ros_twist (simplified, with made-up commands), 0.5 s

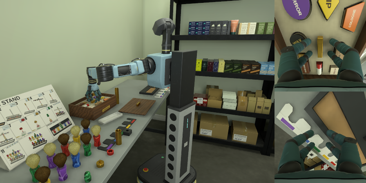R 320 -219 72, 0 0 -100, 97 -25 0, 30, tips 18 -23 131, 19 23 131, -19 23 131, -19 -23 131. L 390 427 83, 1 0 -100, -92 -38 -2, 43, tips 19 29 131, 19 -30 131, -19 -29 131, -19 28 131. Base. Camera -764 1086 553, 69 -66 -30, -70 -72 -1

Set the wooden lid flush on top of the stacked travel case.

right_twist: {linear: {x: 0.000, y: 0.000, z: 0.000}, angular: {x: 0.00, y: 0.00, z: 0.00}}
right_gripper: {position: 0.030}
right_thumb: {thumb_x: 0.000, thumb_y: 0.000, thumb_z: 0.000}
right_index: {index_x: 0.000, index_y: 0.000, index_z: 0.000}
right_middle: {middle_x: 0.000, middle_y: 0.000, middle_z: 0.000}
right_ring: {ring_x: 0.000, ring_y: 0.000, ring_z: 0.000}
left_twist: {linear: {x: -0.005, y: -0.039, z: 0.099}, angular: {x: -0.01, y: 0.02, z: 0.02}}
left_gripper: {position: 0.044}
left_thumb: {thumb_x: 0.000, thumb_y: 0.000, thumb_z: 0.000}
left_index: {index_x: 0.000, index_y: 0.002, index_z: -0.001}
left_middle: {middle_x: 0.000, middle_y: 0.002, middle_z: 0.000}
left_ring: {ring_x: 0.000, ring_y: -0.002, ring_z: 0.000}
cmd_vel: {linear: {x: 0.000, y: 0.000}, angular: {z: 0.000}}
